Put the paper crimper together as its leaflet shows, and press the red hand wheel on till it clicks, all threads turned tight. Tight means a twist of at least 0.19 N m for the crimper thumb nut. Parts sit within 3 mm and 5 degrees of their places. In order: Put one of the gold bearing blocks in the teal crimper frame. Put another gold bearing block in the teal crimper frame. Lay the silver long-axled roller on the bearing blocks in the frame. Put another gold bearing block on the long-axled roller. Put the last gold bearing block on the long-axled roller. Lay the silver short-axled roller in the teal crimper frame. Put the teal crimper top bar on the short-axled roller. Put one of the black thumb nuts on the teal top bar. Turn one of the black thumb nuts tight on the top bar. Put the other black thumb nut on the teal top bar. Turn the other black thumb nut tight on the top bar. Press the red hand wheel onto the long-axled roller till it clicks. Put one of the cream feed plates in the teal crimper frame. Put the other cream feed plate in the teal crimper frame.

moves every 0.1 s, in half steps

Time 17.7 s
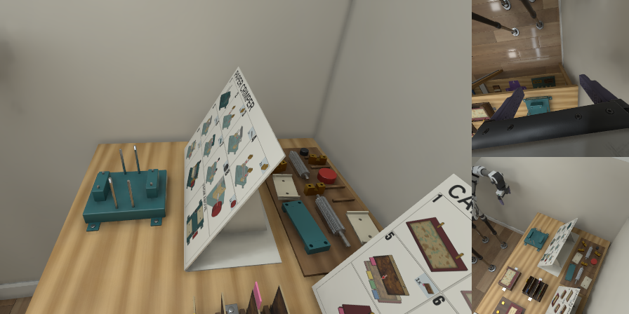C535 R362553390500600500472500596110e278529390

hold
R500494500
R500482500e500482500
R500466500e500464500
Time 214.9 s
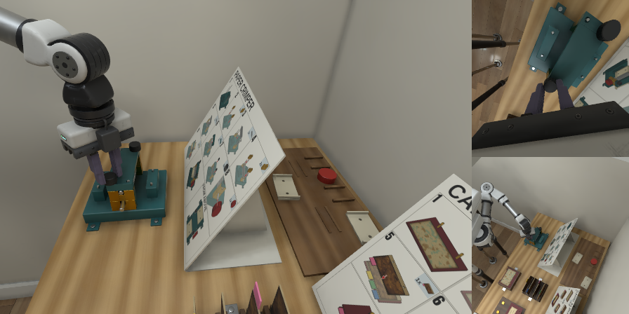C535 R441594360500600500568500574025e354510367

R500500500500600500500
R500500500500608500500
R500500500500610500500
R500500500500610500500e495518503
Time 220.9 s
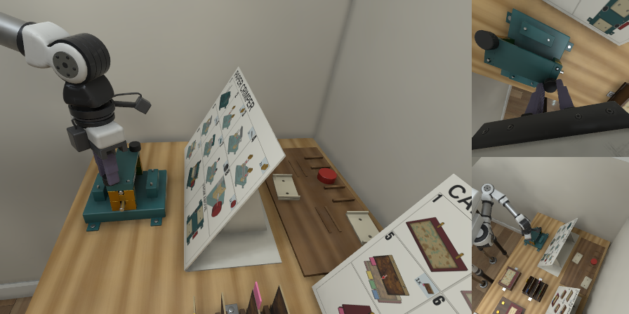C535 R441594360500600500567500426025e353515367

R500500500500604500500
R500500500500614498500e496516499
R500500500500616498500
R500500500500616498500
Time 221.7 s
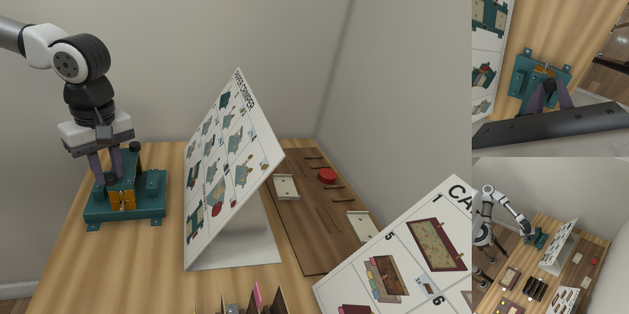C535 R441594360500600499423500436025e352518368

R502500500500616498500
R500500500502616498500
R500500500502616498500
R502500500500616498500e496514501
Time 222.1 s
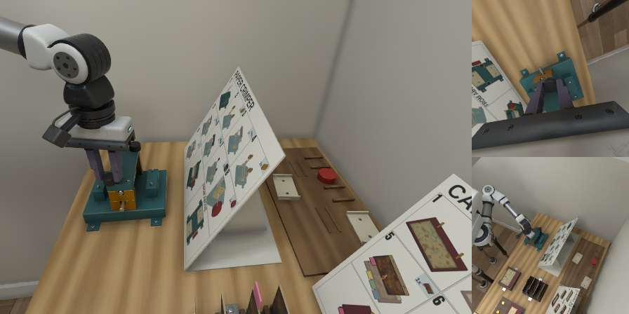C535 R441594360499600500401499512025e352519368

R502500500500614498500
R502500500500600498500
R502500500500580498500
R500500500500548500500
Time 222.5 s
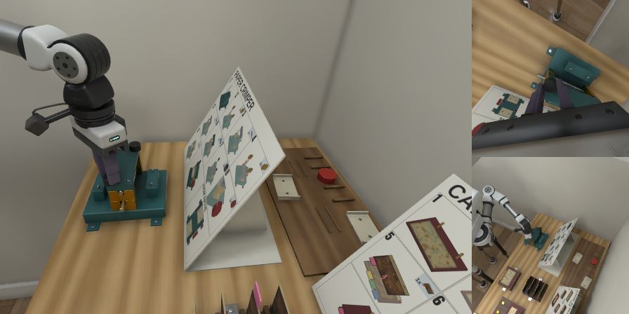C535 R441594361500600500427500568025e352521368

hold
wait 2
R500500498500502500512
hold
hold
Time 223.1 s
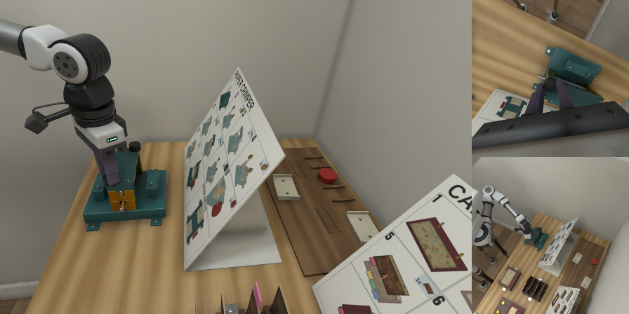C535 R441594361500600500429500570026e352521368

hold
hold
hold
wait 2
R504472501500498500500
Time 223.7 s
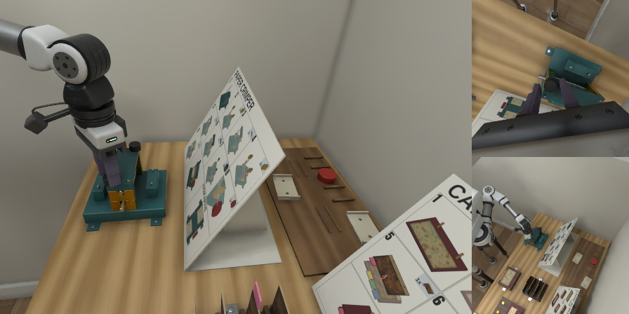C535 R441594360500600500429500571037e352521368

R510442501498492500503
R529412498496476499500
R555402494492458497507
R586408491486436496500
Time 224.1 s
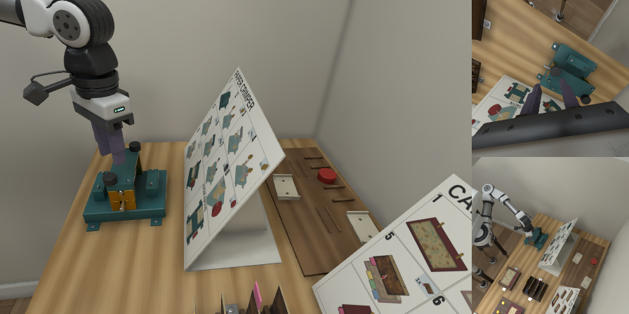C535 R447579360501600498419502559037e356513369

R611426488482418495510
R625440486481408495500
R629446487481404495504
R631448487481402493500e595486528
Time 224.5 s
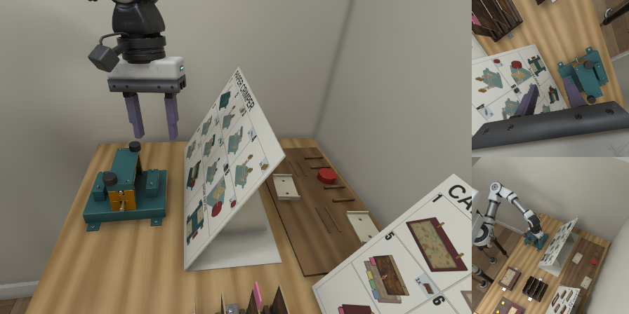C535 R471565357509599488400509500051e376504376

R633448489483402493504e595498526
R635450490481402493500e597508524
R635450492483402493504e599496515
R633452491483402491500e602496507
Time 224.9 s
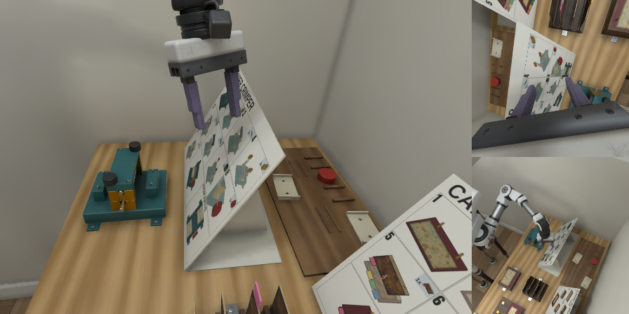C535 R498554355523597487424509436059e396503380

R634454494485402492500e603502503
R638464496488400488500e609506498
R640476498492398487503e619502487
R640492498500398484500e625500476
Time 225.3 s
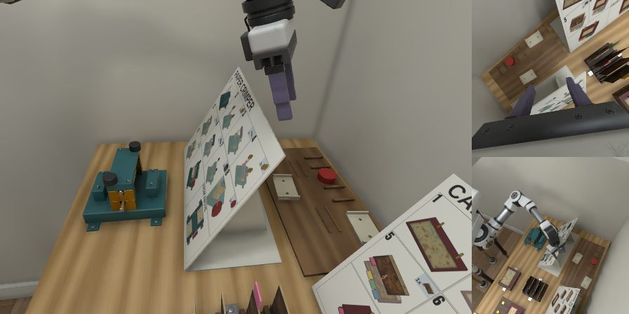C535 R526546354535594498484504401062e419503380

R639502500505398482500e635504463
R637516500509400481500e643506448
R635524502511400483500e650502427
R629526501509404483500
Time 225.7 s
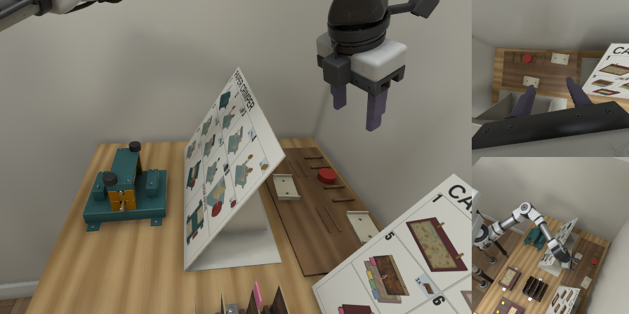C535 R553548354536589528553505415062e448504369

R617522499509410483500
R591520501506428487500
R563514501505450491500
R532508505503474494500
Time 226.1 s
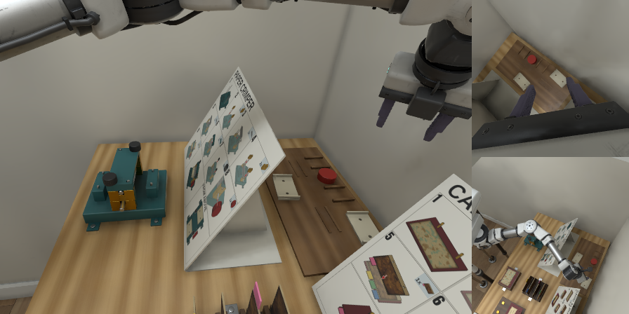C535 R573552353524586546588500452062e472507350

hold
hold
hold
R500500500
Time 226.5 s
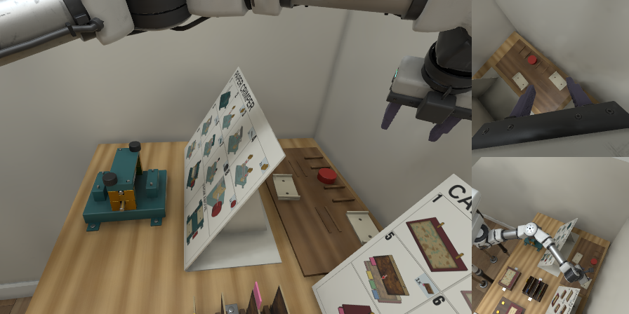C535 R574552353524585547590500456062e473508349

hold
B500502500
B502506500
B504513500
B505521500
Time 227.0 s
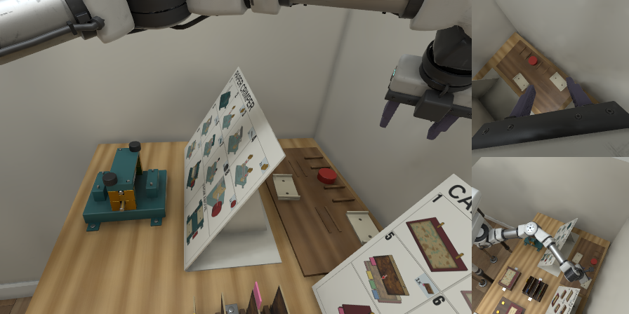C535 R574552355524585547590500456062e473508351

B506528501
B508533501
B510537501
B511540500
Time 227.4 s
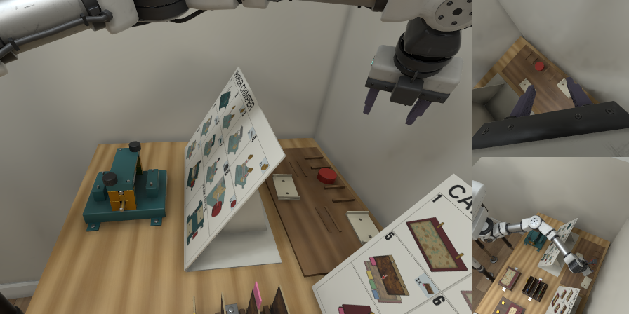C535 R571552369524585547590500456062e470508364

B511542500
B510543500
B510542501
B510540501
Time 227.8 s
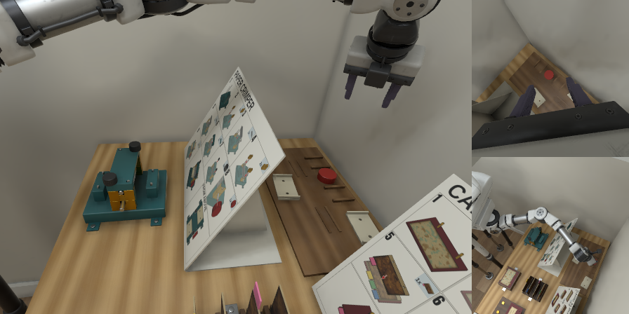C535 R568552387524585547590500456062e467508382

B510536501
B508532500
B507527500
B505521500
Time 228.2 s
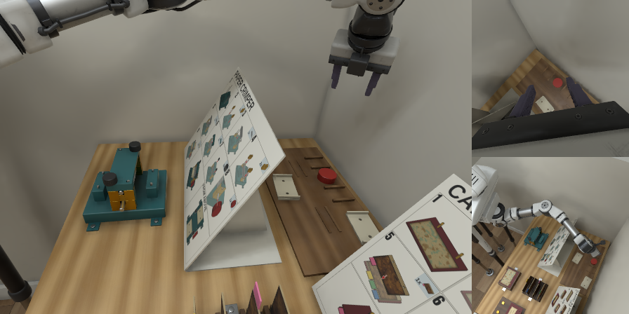C535 R566552402524585547590500456062e465508396

B504514500
hold
hold
hold
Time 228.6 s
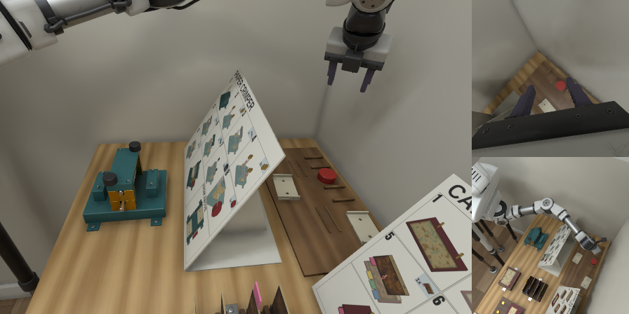C535 R566552405524585547590500456062e465508400

hold
hold
hold
R500504498
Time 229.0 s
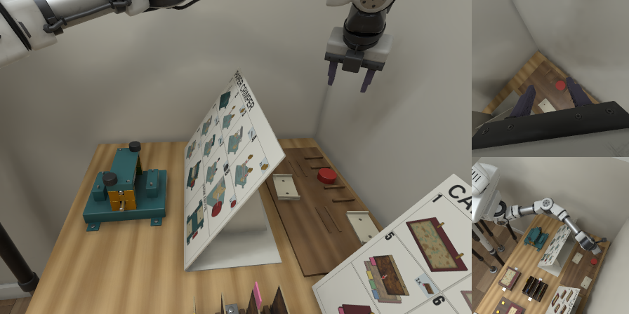C535 R566552405524585547590500456062e465508400

R505518495500502502500e503500494
R510538489e510500487
R513558484499504504500e515500480
R513576482499504504500e518500476
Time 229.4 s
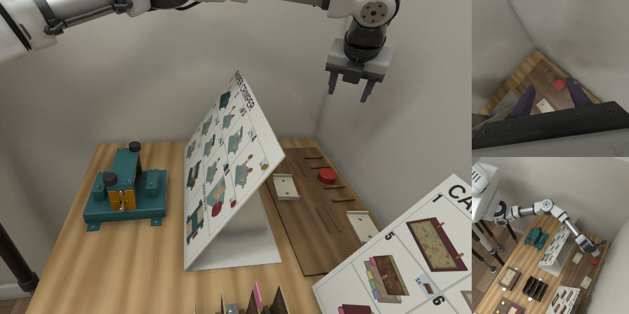C535 R567559403523585547589501455062e466508398

R515588484497502504500e521502471
R514590490497502504500e523502467
R510588498e523500465
R507578505500500500500e521500467
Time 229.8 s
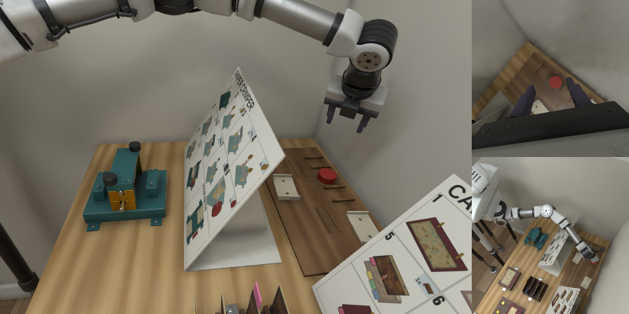C535 R570577401521586546588503453062e471509391

R506566511500496498500e517500468
R508554515501496496500e517500470
R507540517503498494500e512496474
R506526517503498496500e509500481
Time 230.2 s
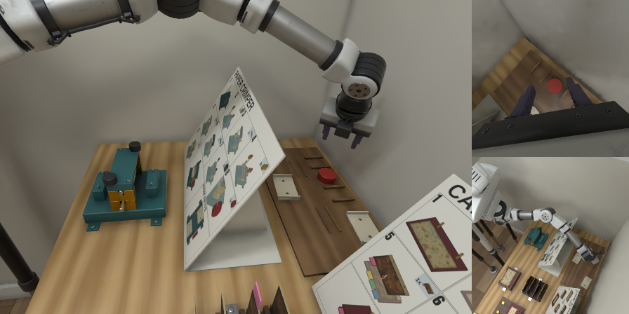C535 R572589404522585547589501455062e474509385

R504514513501498496500e506498487
R503506507
hold
hold
